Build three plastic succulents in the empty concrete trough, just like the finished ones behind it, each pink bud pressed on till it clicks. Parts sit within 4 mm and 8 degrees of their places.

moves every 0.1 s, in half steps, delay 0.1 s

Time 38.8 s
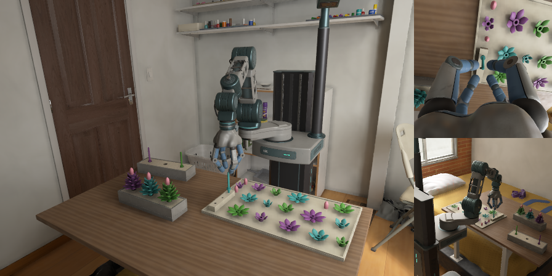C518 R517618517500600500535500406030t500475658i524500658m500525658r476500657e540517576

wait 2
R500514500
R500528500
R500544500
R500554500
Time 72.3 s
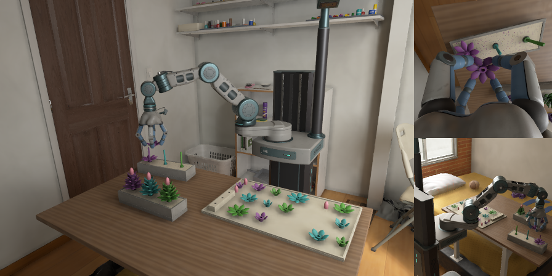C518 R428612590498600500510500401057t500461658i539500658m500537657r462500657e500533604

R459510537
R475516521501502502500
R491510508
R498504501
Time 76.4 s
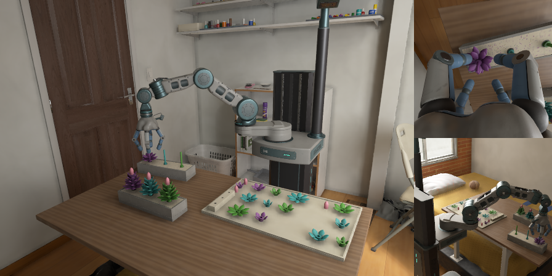C518 R424619595499600499509500400068t500456657i543500657m500543657r456500657e493540608

R586466453t500501500i498500500m500498500r502500500
R593482449
R595496448t500501500
R596504450501502497500i501500500m500500501r500500501
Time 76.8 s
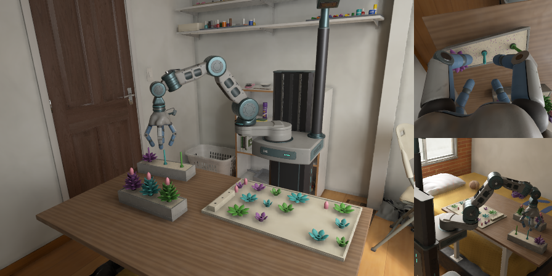C518 R443613585498600499508500400065t500457657i541500657m500542657r458500657e508526605

R596508450r499500500e557470495
R595512448m500501500
R594512451
R595514448
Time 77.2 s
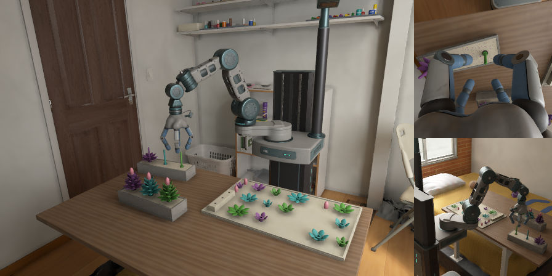C518 R464615575498600500507500400065t500458657i542500657m500542658r457500657e521519604

R594514451499502498500
R594514451
R593512449
R593512449501500497500
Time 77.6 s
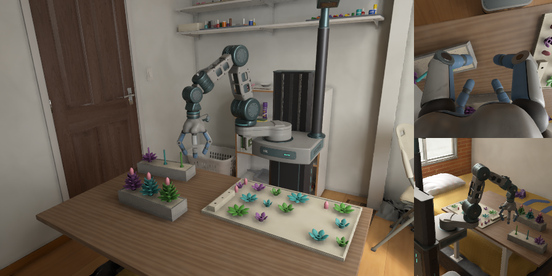C518 R484618564498600499506499400065t500458657i542500657m500543657r457500657e533515602

R594514451
R593514449
R593514449
R593514449499502498500
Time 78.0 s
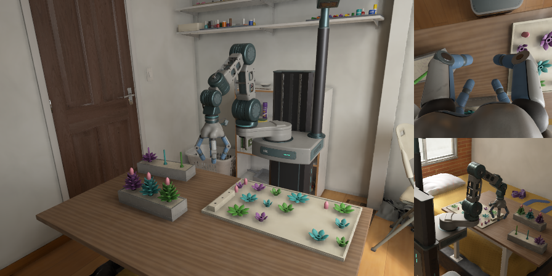C518 R505621553499600500506500400065t500458657i542500657m500543657r457500657e541514600

R594514451e518500483
R594514451e507502480
R592518452e499502473
R590522451e498504464
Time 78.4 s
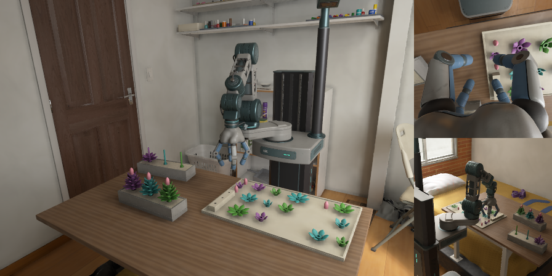C518 R525624543499600500505500400065t500458657i542500657m500543657r457500657e545513596

R588530452501502497500e502508451
R584538454e509510439
R569546463e513512438
R550548474
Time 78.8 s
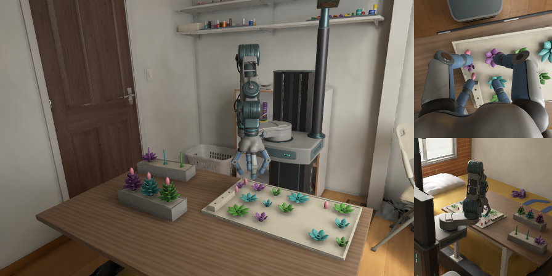C518 R544631533500600501504501400065t500458657i542500657m500543657r457500657e546515585

R527542487
R510532494
R502518499
hold
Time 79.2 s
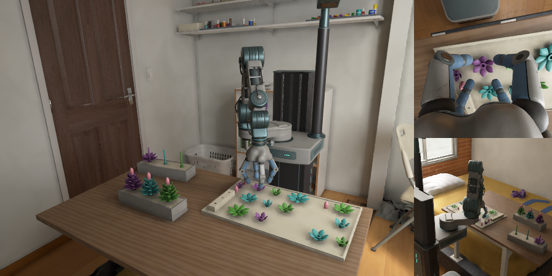C518 R549640530500600500504500400065t500458657i542500657m500543657r457500657e548517575

hold
hold
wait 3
R502506499
R502514499
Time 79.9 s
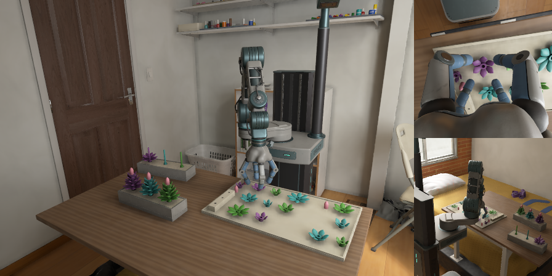C518 R549640530500600500504500400065t500458657i542500657m500543657r457500657e548518574

R502520499
R500520500
R500516500
R500512500
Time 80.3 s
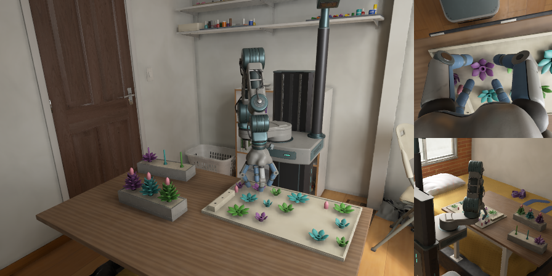C518 R549644530500600500504500400065t500458657i542500657m500543657r457500657e549519571

R500506500
hold
hold
Rt500504500i496500500m500496500r504500500
hold
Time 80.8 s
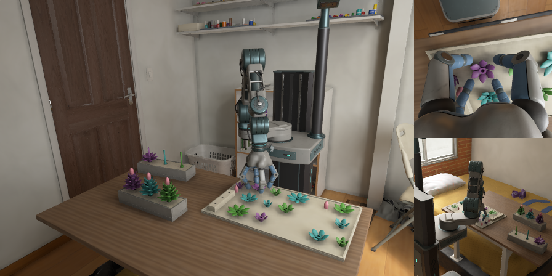C518 R549645530500600500504500400065t500458657i542500657m500543657r457500657e549520569

Rt500504500i496500500m500496500r504500500
Rt500504500i496500500m500496500r504500500
Rt500504500i496500500m500496500r504500500
Rt500504500i496500500m500496500r504500500
